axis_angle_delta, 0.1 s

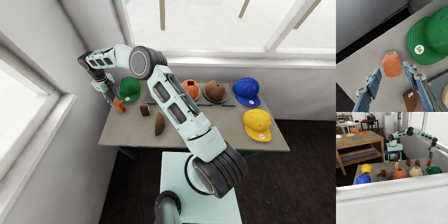R 446 510 142, 0 -1 -100, 96 -28 0, 56. Base. Camera -11 137 731, 53 2 -85, 4 -100 0

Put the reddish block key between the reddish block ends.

position: 0.1 0.0 -0.3; rotation: 0.99 0.07 0.15 0.2
base: 0.0 0.0 0.0
